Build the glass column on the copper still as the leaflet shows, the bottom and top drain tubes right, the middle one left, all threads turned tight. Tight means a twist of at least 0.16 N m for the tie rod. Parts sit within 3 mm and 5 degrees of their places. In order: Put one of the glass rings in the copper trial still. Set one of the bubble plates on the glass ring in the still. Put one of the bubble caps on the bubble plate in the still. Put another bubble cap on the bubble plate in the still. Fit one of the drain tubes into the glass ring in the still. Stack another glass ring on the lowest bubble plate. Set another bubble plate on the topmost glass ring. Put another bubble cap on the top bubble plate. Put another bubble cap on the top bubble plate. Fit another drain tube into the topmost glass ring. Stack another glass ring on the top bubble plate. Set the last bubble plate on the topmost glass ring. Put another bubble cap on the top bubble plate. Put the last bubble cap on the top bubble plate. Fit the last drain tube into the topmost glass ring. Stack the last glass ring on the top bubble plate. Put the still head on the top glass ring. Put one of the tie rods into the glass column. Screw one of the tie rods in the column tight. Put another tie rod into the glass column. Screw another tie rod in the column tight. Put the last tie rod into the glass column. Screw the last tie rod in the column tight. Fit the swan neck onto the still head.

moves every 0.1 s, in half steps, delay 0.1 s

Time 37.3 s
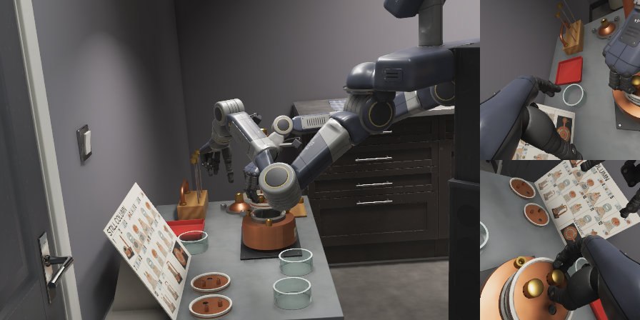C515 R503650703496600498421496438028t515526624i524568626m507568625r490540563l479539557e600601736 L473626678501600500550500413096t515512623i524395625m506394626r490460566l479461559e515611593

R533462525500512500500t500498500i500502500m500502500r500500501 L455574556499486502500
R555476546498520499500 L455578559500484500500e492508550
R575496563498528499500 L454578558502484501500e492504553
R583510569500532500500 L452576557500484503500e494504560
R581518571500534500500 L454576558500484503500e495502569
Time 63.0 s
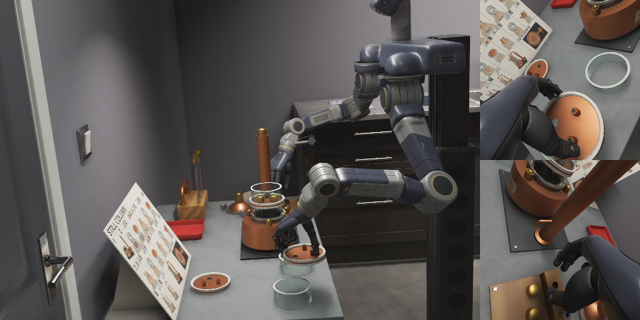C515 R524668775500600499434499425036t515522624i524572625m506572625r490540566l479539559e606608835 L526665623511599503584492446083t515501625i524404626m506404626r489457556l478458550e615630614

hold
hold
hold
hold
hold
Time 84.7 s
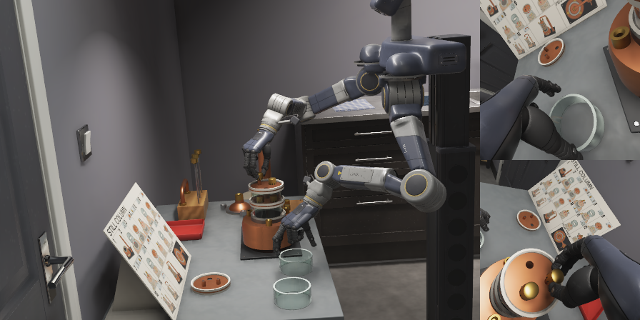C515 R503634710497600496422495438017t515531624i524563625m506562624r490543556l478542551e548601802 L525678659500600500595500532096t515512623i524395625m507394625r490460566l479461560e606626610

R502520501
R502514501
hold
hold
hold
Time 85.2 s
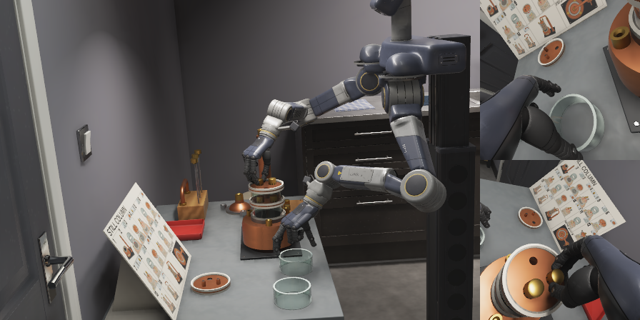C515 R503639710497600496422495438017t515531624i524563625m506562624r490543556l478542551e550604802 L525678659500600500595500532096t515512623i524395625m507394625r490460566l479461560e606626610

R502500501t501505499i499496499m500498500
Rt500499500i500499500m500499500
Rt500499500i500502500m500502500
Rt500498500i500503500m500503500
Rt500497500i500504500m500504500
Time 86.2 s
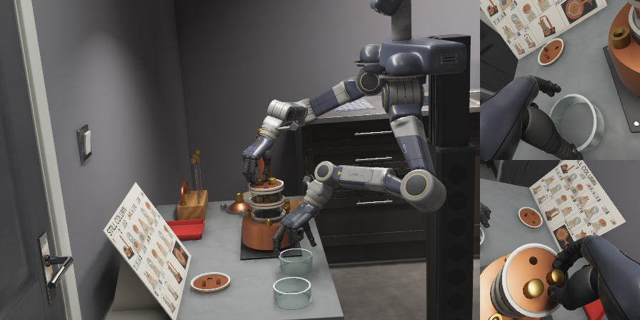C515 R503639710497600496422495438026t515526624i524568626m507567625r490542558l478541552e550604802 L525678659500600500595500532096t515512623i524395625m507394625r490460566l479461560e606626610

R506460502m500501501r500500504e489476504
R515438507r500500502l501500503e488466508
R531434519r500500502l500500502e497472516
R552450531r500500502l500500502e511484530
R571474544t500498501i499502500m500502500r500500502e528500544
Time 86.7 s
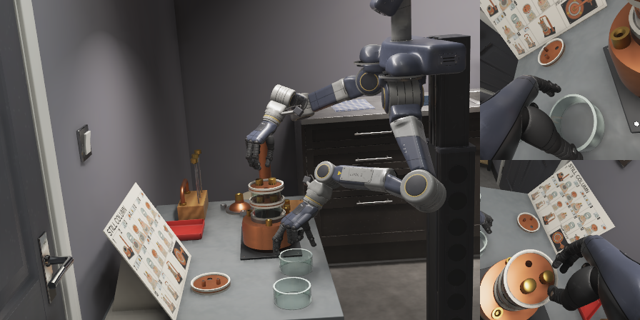C515 R508626712497600496422495438028t515526624i524568626m507568626r490541564l478539558e548598804 L525678659500600500595500532096t515512623i524395625m507394625r490460566l479461560e606626610

R584498549r500499501e543516549
R590520552t500498500e557528553
R590534555e569534555
R586540556e581536555
R582544558e597534555
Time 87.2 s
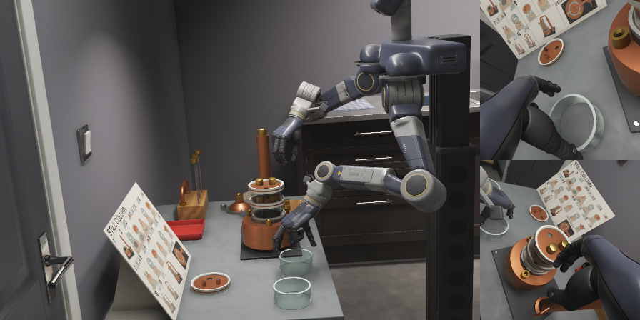C515 R528628725496600496422494438032t515523624i523570626m507570626r490540566l478539559e562603818 L525678659500600500595500532096t515512623i524395625m507394625r490460566l479461560e606626610

R572546563e617526557
R561550570e638512556
R545552577502500501500e651488554
R526554584
R503556586
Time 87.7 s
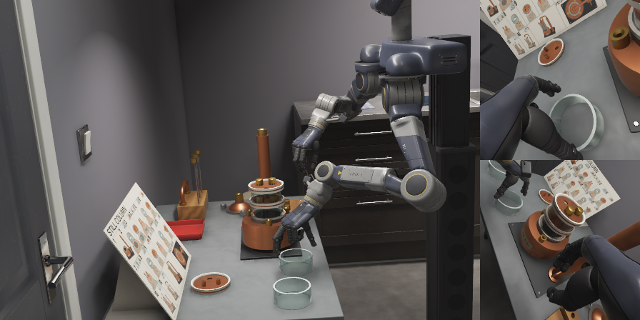C515 R546643746495600496422494438032t515523624i523570626m507570626r490540566l478539559e597608834 L525678659500600500595500532096t515512623i524395625m507394625r490460566l479461560e606626610

R479554587
R460550584
R447544581
R440540578
R435540574
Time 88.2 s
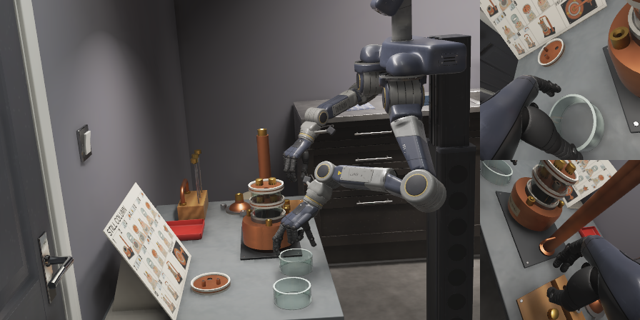C515 R539656767496600496422495438032t515523624i523570626m507570626r490540566l478539559e615594840 L525678659500600500595500532096t515512623i524395625m507394625r490460566l479461560e606626610

R435540571
R438542571
R442546566
R447548557
R462542542502500501500
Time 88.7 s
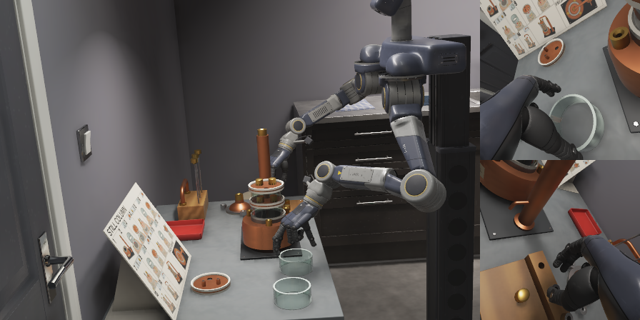C515 R519670789496600496422495438032t515523624i523570626m507570626r490540566l478539559e606592841 L525678659500600500595500532096t515512623i524395625m507394625r490460566l479461560e606626610

R482532521
R495520506
hold
R503500500
hold
hold
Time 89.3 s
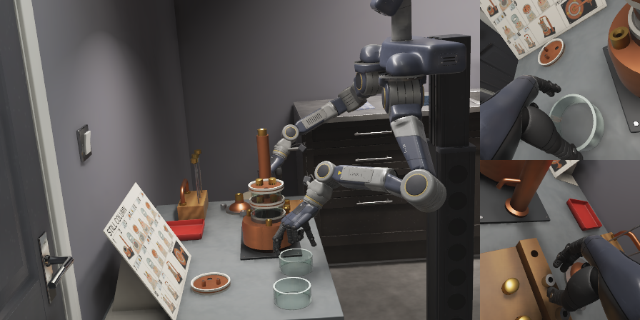C515 R515677794496600497422495438032t515523624i523570626m507570626r490540566l478539559e604599838 L525678659500600500595500532096t515512623i524395625m507394625r490460566l479461560e606626610

hold
hold
R501498498
R500498497
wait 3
R503512500
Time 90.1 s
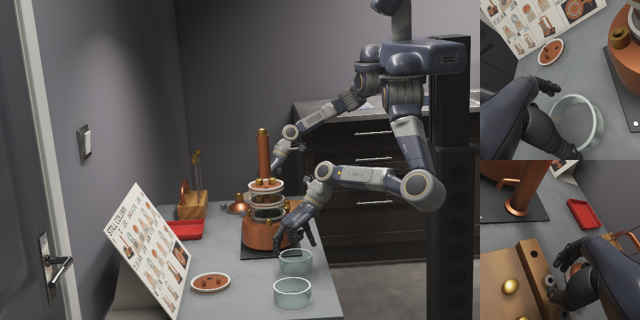C515 R515676793496600497422495438032t515523624i523570626m507570626r490540566l478539559e603599838 L525678659500600500595500532096t515512623i524395625m507394625r490460566l479461560e606626610

R502524501
R502528501
R501526498
R501514498
hold
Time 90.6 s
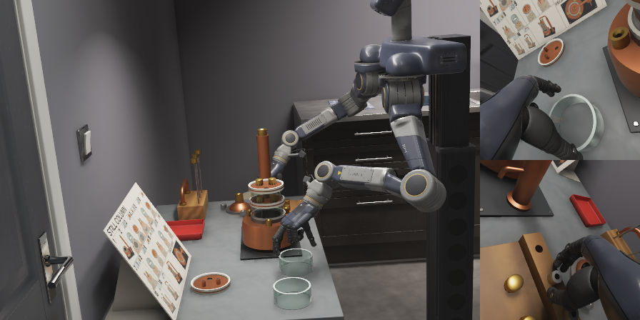C515 R515683794496600497422495438032t515523624i523570626m507570626r490540566l478539559e603604837 L525678659500600500595500532096t515512623i524395625m507394625r490460566l479461560e606626610

hold
Rt500505500i500495500m500495500
Rt500512500i500488500m500488500
Rt501505499i500497499m500497499
Rt500502500i500497499m500497499
Rt500502499i500497499m500498499
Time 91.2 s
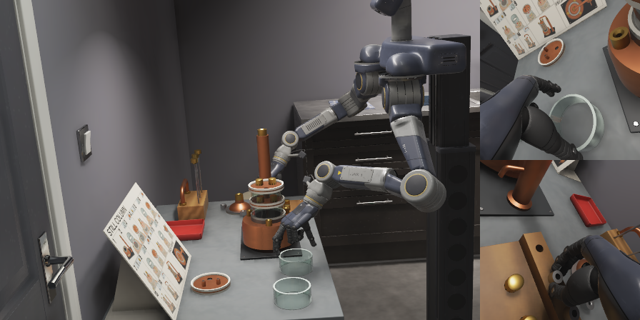C515 R515683794496600497422495438017t515531624i523562626m507562626r490540566l478539559e603604836 L525678659500600500595500532096t515512623i524395625m507394625r490460566l479461560e606626610

Rt501509498i500493499m499493499r500501499l501500499
R503500500t502515496i499491498m499491498r500500497l501500497
Rt502517495i499491498m499492497
R503498500r500500497
R501486498m500493497r500500497l501500498e498486506
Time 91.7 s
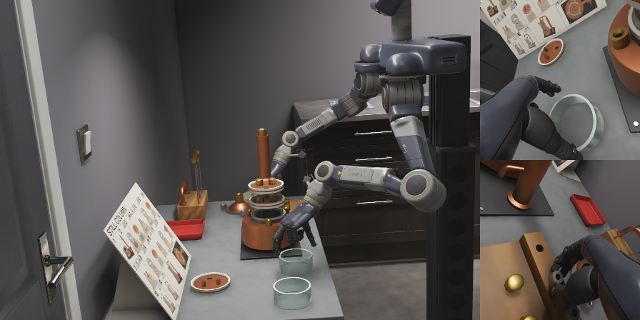C515 R515683794496600497422495438013t515532624i524560625m506560625r490540563l479539557e603604836 L525678659500600500595500532096t515512623i524395625m507394625r490460566l479461560e606626610

R501470498i498492497l501501498e497476510
R503444497r500500497l500501498e503462515
R504420495l500500498e505446519
R509404486500502500500r500501497l500500498
R516400474
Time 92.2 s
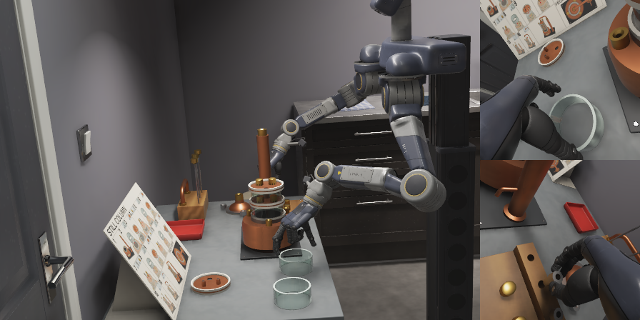C515 R515671793496600497422495438013t515532624i524560625m506560625r490540560l479540554e604595840 L525678659500600500595500532096t515512623i524395625m507394625r490460566l479461560e606626610

R525406458500504500500e504430514
R532414443500506500500t501515495r500501498l500501498e498432509
R539428431500506500500e498440506
R544440422498508499500
R546454414498508499500r500502499l500501500
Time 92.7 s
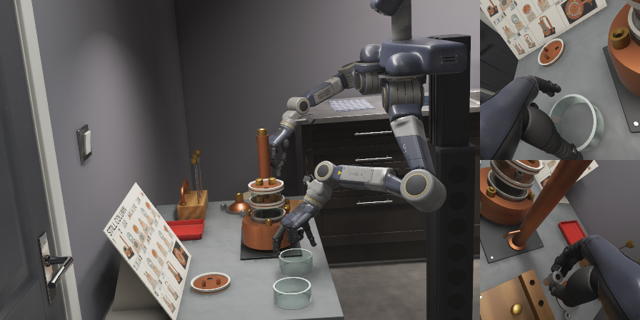C515 R523645778495600498419495442013t515532624i524560625m506560625r490541556l478541551e605577843 L525678659500600500595500532096t515512623i524395625m507394625r490460566l479461560e606626610

R547464409498508499500
R543468405500510500500
R533468402500512500500
R518466400500512500500
R506468400500512500500e359522447
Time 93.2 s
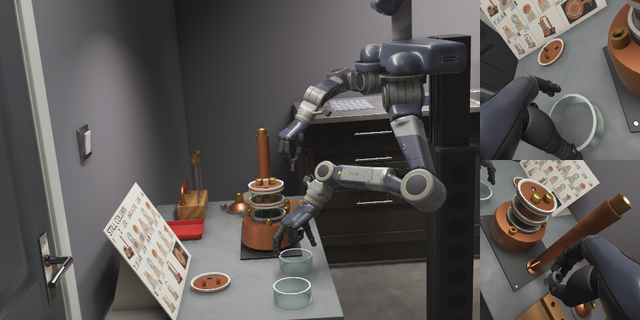C515 R534636755495600498414495449013t515532624i523560625m506560625r490543556l478542551e592581841 L525678659500600500595500532096t515512623i524395625m507394625r490460566l479461560e606626610

R490468400498512499500e353508423
R476466401500510500500e362496410
R462468405500510500500e382492401
R454470409500510500500e403484401
R447472414499508502500e425480403
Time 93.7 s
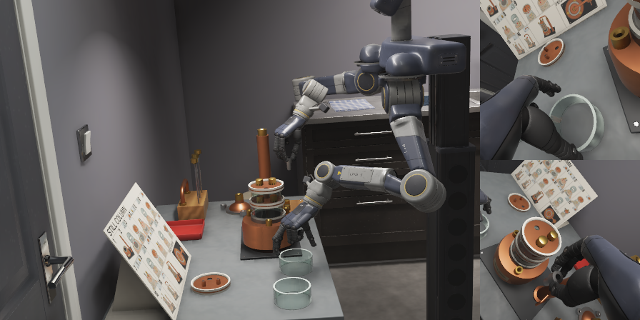C515 R527626725496600498409495459013t515532624i523560625m506560625r490543556l478542551e555583819 L525678659500600500595500532096t515512623i524395625m507394625r490460566l479461560e606626610

R442476417499508502500
R439486417499508502500
R442498423499508502500
R455518441499506502500e477502437
R471536463499504502500
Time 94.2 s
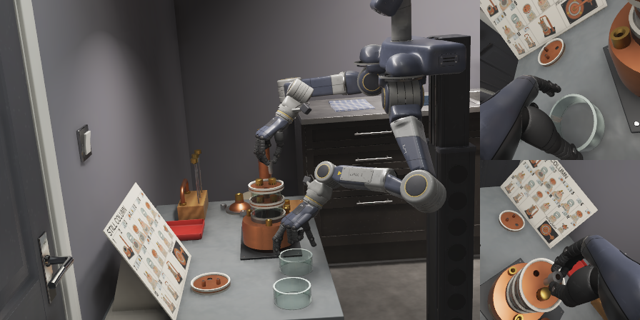C515 R511623702496600498406495467013t515532624i524560625m506560625r490543556l478542551e539580793 L525678659500600500595500532096t515512623i524395625m507394625r490460566l479461560e606626610

R487538484
R497532497
R500516503
hold
hold
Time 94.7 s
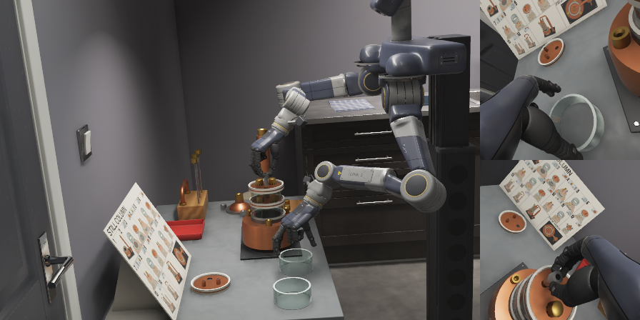C515 R508631699495600498405495468013t515532624i523560625m506560625r490543556l478542551e538584787 L525678659500600500595500532096t515512623i524395625m507394625r490460566l479461560e606626610

hold
hold
hold
R503500505
hold
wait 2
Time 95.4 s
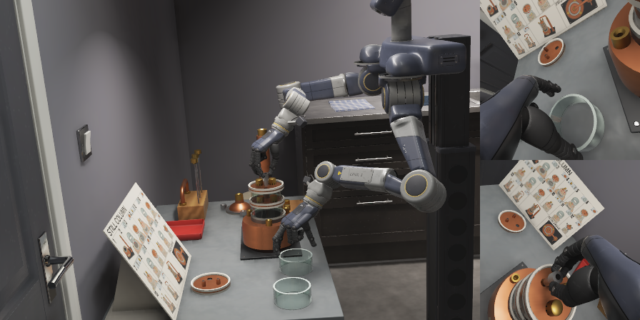C515 R508631699495600498405495468013t515532624i523560625m506560625r490543556l478542551e538584788 L525678659500600500595500532096t515512623i524395625m507394625r490460566l479461560e606626610

R502506501t500515495i499491497
R500516500500502500500
R500526500
R502530501
R503526503e503512503
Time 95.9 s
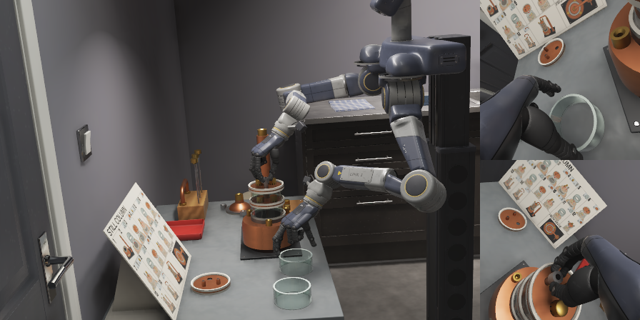C515 R508635699495600498405495469013t514532624i524560625m506560625r490543556l478542551e538586788 L525678659500600500595500532096t515512623i524395625m507394625r490460566l479461560e606626610

R503520503e502504501
R502510501
R502502501
hold
hold
Rt501508498i499496499m500496499 L502506501
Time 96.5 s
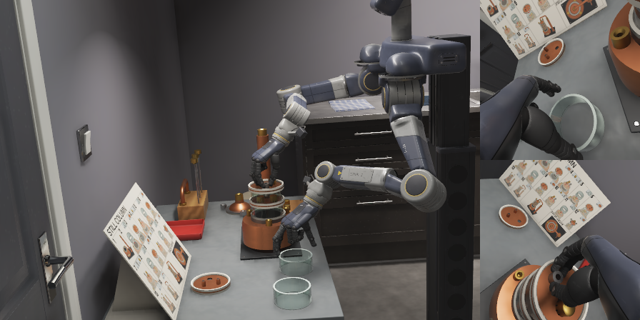C515 R508639699495600498405495469013t514532624i524559625m506560625r490543556l478542551e539588788 L525678659500600500595500532096t515512623i524395625m507394625r490460566l479461560e606626610

Rt500499500i500499500m500499500 L503514500
Rt500498500i500502500m500501500 L503522500
R503498503t500498500i500503500m500503500 L503526500
R502488501t500497500i500504500m500504500 L503522500
R503470503t500496500i500506500m500506500r500499502l500499501 L503516500t500496501i500505501m500504500
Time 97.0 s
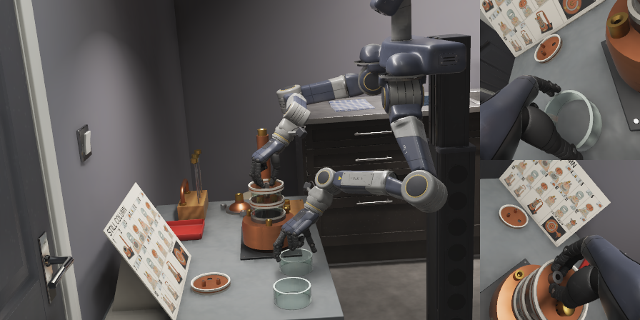C515 R508639699495600498405495469018t514530624i524562625m506562625r490543556l478542551e539588788 L525684658500600500595500532096t515512623i524395625m507394625r490460566l479461560e607626611

R509446508500498500500t501496500r500496503l501498505 Lt500489501i500511501m500512500
R518432515500494500500t501498500r500499505l500499503e500468518 L502502501t500493502i500504501m500504501l500500499
R535438530500490500500r500499503l501498504e508470538 L502500501501500498500t500481504i499508502m500506501r500500498l501499498
R552456547500484500500t500497500i499504500m500504500r499501505l501498503e518476557 Lt501467504i499512503m500511501r500500497l501500497
R565482560500480500500t500496500i499505500m500505500 L502500501t501465503i499516503m500514500l501499497
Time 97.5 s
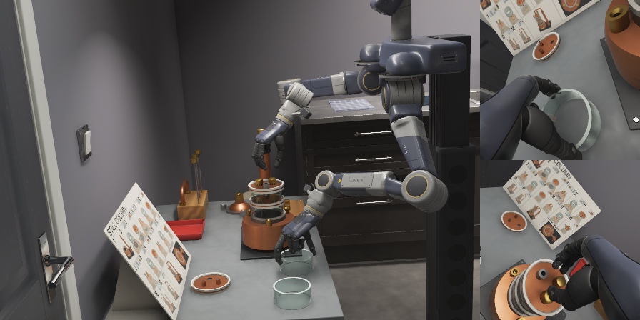C515 R512626703495600498407495465027t515526624i524567625m506567625r490541560l478540555e539581793 L525685658500600500595500531096t515510624i524398625m507399626r490460565l479461559e607627611

R574506570501478498500r500501503l500500502 Lt501464503i499521503m500518500r500500497
R576522571501476498500i500502500r500500502 Lr500500497l500500498
R574534573501476498500l500500501e571518596 Lt502465503l500500498
R566538577501476498500l500500501e590516602 Lt502464503r500500497l500500498
R558538583501474498500r500499501e612510600
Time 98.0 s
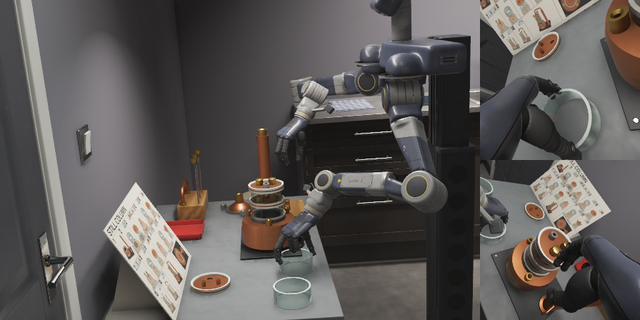C515 R531628721495600497416495446036t515522624i524572625m506572625r490541565l478539558e553584816 L525685658501600501595499532094t514508624i524399626m506400626r490460561l479461555e607627611

R547540587498474499500e635496595 Lt503463503i498518503r500499497l500499498
R533540591498474499500 L502500501
R517540595501472498500 L502488501
R503540596501474498500 L503472500r500499499l500499499
R487536591500478500500 L500448500
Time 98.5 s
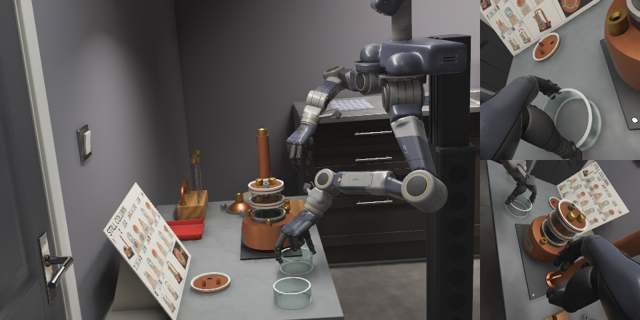C515 R542640749497600496435496424036t515522624i524572625m506572625r490540566l478539559e588579840 L525683659501600500595499531094t516508624i524399625m506400626r490459557l478459552e607627611

R478532586500480500500 L500428500
R472534586502480501500 L499414504499502502500i498519503r499499499l500499499
R469540586502478501500 L498400509500504500500e468490491
R472550583499478502500 L497392513500504500500e453488494
R471562578499478502500 L496392517500506500500e438490500
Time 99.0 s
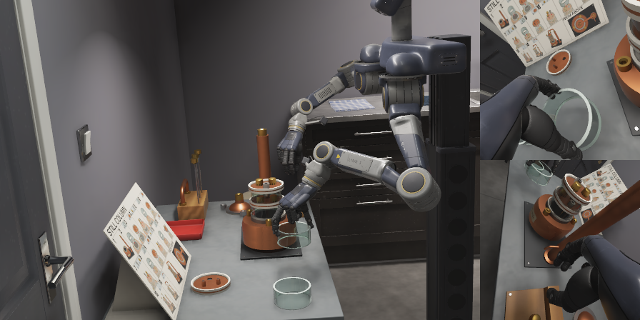C515 R536650771498600496449496414036t515522624i524572625m506572625r490540566l478539559e604575843 L525663659500600500595500530094t516508624i524399625m506400626r490458556l478458551e603624609

R476574566500482500500 L494394526500508500500e421486504
R480586551500486500500 L489398532500510500500e407476508
R488590537502490501500 L484404544500514500500e396464515
R495586519 L480414559500518500500t500464502e389458524
R499568507503498500500 L477432574500524500500e394456536
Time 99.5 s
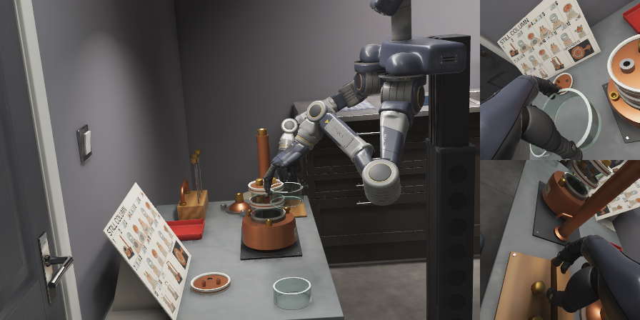C515 R529674788498600494462494408036t515522624i524572625m506572625r490540566l478539559e605595840 L521632670500600500598500519094t516508624i524399625m506400626r490457556l478458551e580618610

R502546501 L471452588500528500500e405460545
R503522500 L466470597500530500500e418466551
R503506500 L466482599502532501500e434472554
L470492592502530501500e450480550
L474502580502526501500e463488544
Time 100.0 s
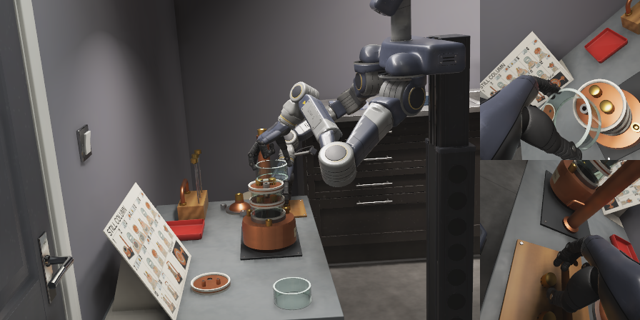C515 R529683789498600495463495407036t515522624i524572625m506572625r490540566l478539559e603601837 L512622696501600500600499491093t515507624i524398625m506400626r490457556l478458551e554608623

L481512557502518501500e480498527
L491520526500510503500
L498516506
hold
L501500496
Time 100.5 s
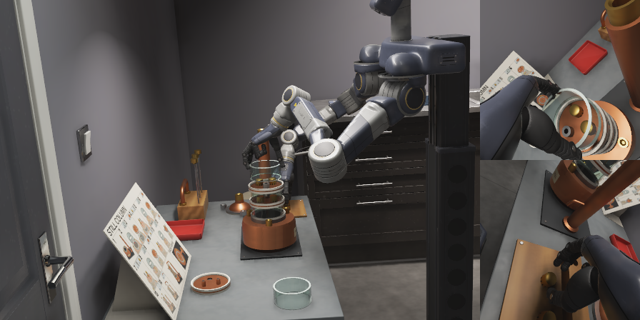C515 R529683789498600495463495407036t515522624i524572625m506572625r490540566l478539559e603601838 L508626706500600499598500480093t515507624i524398625m506400626r490457556l478458551e549607631

hold
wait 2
L503498497
R501498496 L502498494
hold
R501498496
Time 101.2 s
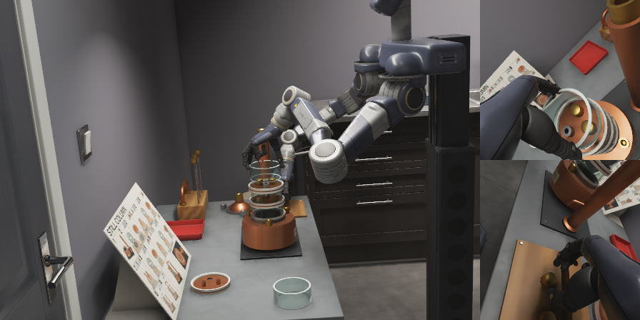C515 R529683789498600495463495407036t515522624i524572625m506572625r490540566l478539559e603601838 L508626706500600500598500480093t515507624i524398625m506400626r490457556l478458551e549607630

hold
hold
L501506498501500498500
L503514497500500497500t499465503i499520503
L503518497
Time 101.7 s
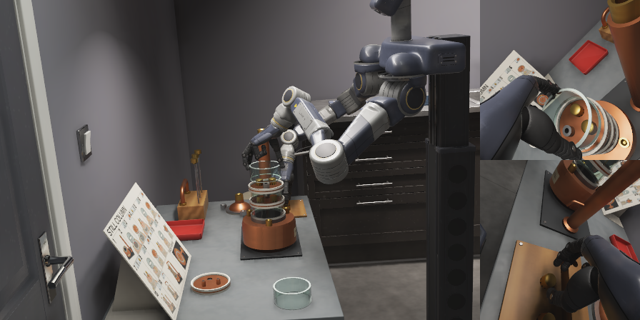C515 R529683788498600495463495407036t515522624i524572625m506572625r490540566l478539559e603601838 L508626706500600500598500480093t515507624i524398625m506400626r490457556l478458551e550608630

L501520498
L501520498
L501514498t502464503
L504508498
hold
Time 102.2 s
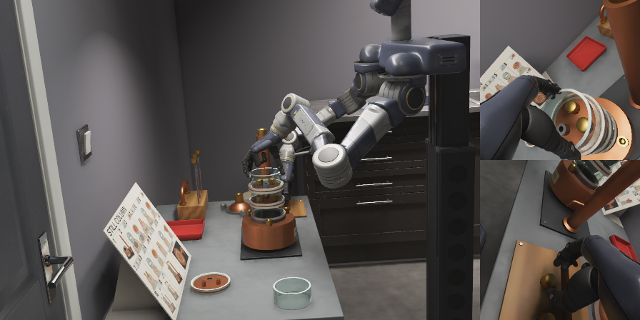C515 R529683788498600495463495407036t515522624i524572625m506572625r490540566l478539559e603601838 L508632706501600500598499480094t513508624i524399626m506400626r490457556l478458551e552611630

hold
Lt503464503
L501500498t502473503i498514502m500513500
Lt501491502i499505501m500504500
Lt500501500i500499500m500499500
Lt499502499i500498500m500498500
Lt499502499i500497499m500497500
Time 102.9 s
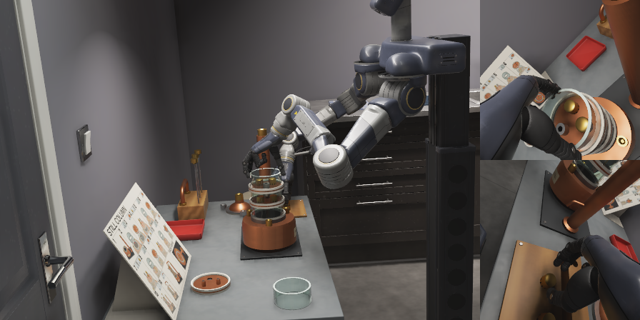C515 R529683788498600495463495407036t515522624i524572625m506572625r490540566l478539559e603601838 L508633706501600500598499480096t514510624i524397625m506398626r490457556l478458551e552611629

hold
Lt500501500m500498500
hold
hold
hold
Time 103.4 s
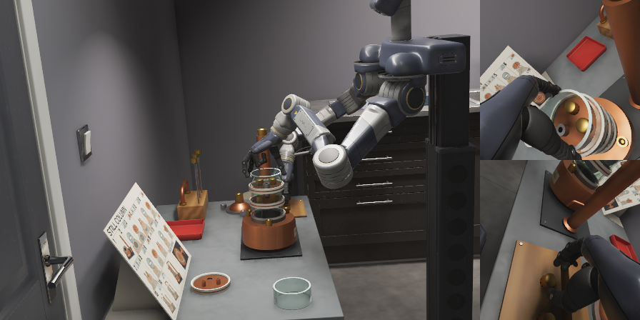C515 R529683788498600495463495407036t515522624i524572625m506572625r490540566l478539559e603601838 L508632706501600500598499480096t513513623i524397625m506395626r490457556l478458551e552611629

L503498497i501497499
L503488497t500499500
L503476497
L499466489r500501502l500501501
L494464476500502500500t501498501i500501500m500502500r500501504l500501502e496480483
L487484453500504500500l501502505e518490463
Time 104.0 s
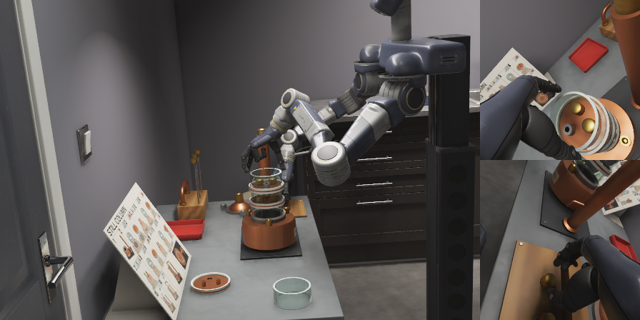C515 R529683788498600495463495407036t515522624i524572625m506572625r490540566l478539559e603601838 L508627704501600500598499479096t514511623i524396625m506395626r490458557l478458551e551609629

L481510429498506499500i499500500m500501500r500501506l501501503e541508448
L477530415500508497500l501502505e558522447
L472542412500506497500r500501505e564530452
L471550413500506500500r500500502l500501504e563524459
L469552416500508500500r500500502
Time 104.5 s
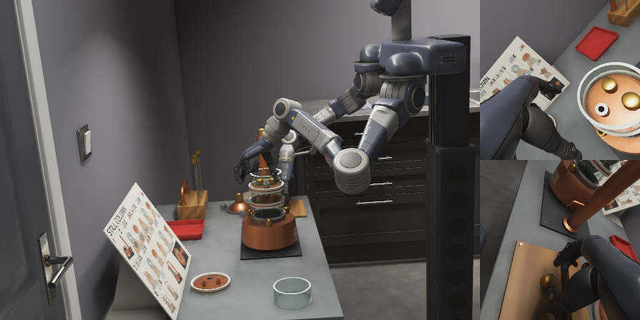C515 R529683788498600495463495407036t515522624i524572625m506572625r490540566l478539559e603601837 L501633683503600499596497474096t515509624i523398625m506397626r490460565l479461558e562611617

L460552420500508497500
L454554425500506497500
L449554431498506499500l501500500
L443554434498508499500
L436552439500508500500e483490504
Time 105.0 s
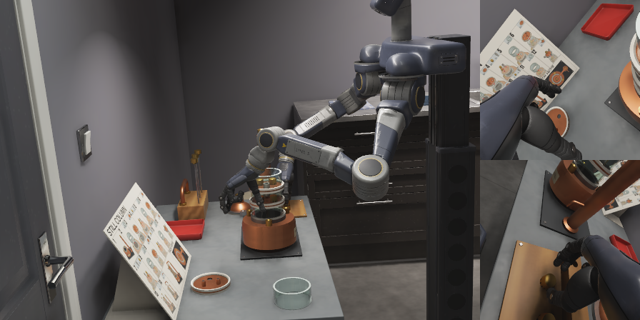C515 R529683788498600496463495407036t515522624i524572625m506572625r490540566l478539559e603601838 L488649662505600498594494467096t515509624i523398625m506397626r490460566l479461560e573615612

L431552445500506500500
L429552451498506499500
L428556455500506500500
L431562458500506500500
L439568464500506500500
